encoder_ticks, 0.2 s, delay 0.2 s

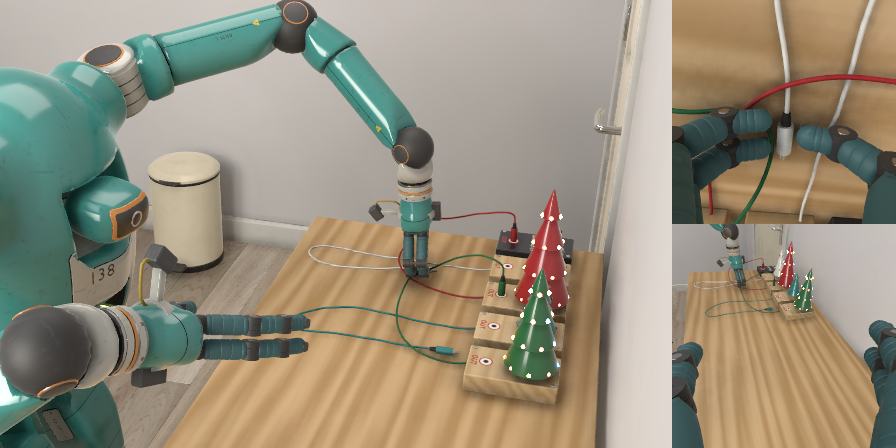R joints 37 63 22 89 -62 90 -145, 479 -351 323, 37 86 -35, 93 -33 17, 126, tips 0 -75 146, 12 74 147, -12 74 147. L joints 105 66 -123 82 -68 47 120, 545 365 4, 11 0 -99, -7 100 -1, 17, tips 0 18 129, 12 -16 130, -12 -16 130. Torso joints 471. Base. Camera 787 -1111 846, -23 86 -45, 96 27 1
2464,2763,2295,3056,1342,3067,401,126,0,-75,146,12,74,147,-12,74,147,3243,2796,645,2976,1278,2582,3410,17,0,18,129,12,-16,130,-12,-16,130,471,0,0,2048

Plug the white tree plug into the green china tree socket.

2464,2763,2295,3056,1342,3067,401,126,0,-75,146,12,74,147,-12,74,147,3236,2791,647,2969,1279,2580,3407,16,0,15,129,12,-15,131,-12,-14,130,471,0,0,2048
